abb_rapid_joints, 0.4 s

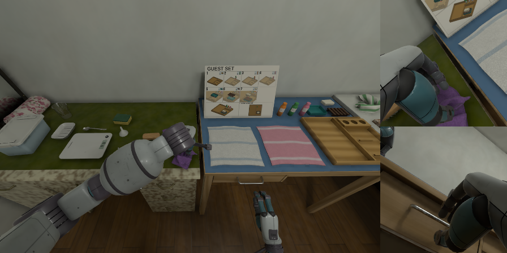R joints 6 45 -38 96 -120 -72 148, 466 -312 656, 97 1 -24, 24 0 97, 26, tips 21 35 153, 30 81 154, 5 81 154. L joints 60 28 -54 119 12 -89 55, 647 3 809, 5 -1 -100, -100 8 -5, 34, tips 22 -31 153, 30 -85 154, 6 -86 155. Torso joints 438. Base. Head 0 46. Camera 217 -1 1393, 70 0 -72, 0 -100 0
T_ROB_R: MoveAbsJ [5.7,45.2,-38.4,95.9,-119.6,-72.5,148.2], vmax, fine, tool0;
T_ROB_R: g_MoveTo 26.1;
T_ROB_R: Set_thumb [21.5,34.5,153.1];
T_ROB_R: Set_index [29.7,81.1,154.5];
T_ROB_R: Set_middle [5.4,80.9,154.1];
T_ROB_L: MoveAbsJ [60.4,28.0,-53.9,119.3,12.0,-89.5,55.1], vmax, fine, tool0;
T_ROB_L: g_MoveTo 34.0;
T_ROB_L: Set_thumb [21.6,-31.1,153.1];
T_ROB_L: Set_index [29.9,-85.4,154.4];
T_ROB_L: Set_middle [5.8,-85.7,154.6];
Set_torso [437.8];
Set_base [0.0,0.0,0.0];
Set_head [-0.1,45.8];

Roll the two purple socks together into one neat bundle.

T_ROB_R: Set_thumb [21.8,35.1,153.2];
T_ROB_R: Set_index [29.6,81.6,154.1];
T_ROB_R: Set_middle [5.8,81.6,154.8];
T_ROB_L: MoveAbsJ [59.8,22.6,-54.5,113.0,5.8,-93.0,60.9], vmax, fine, tool0;
T_ROB_L: g_MoveTo 33.8;
T_ROB_L: Set_thumb [21.6,-31.4,153.1];
T_ROB_L: Set_index [29.9,-85.2,154.4];
T_ROB_L: Set_middle [5.8,-85.6,153.9];
Set_base [-0.1,0.1,0.0];
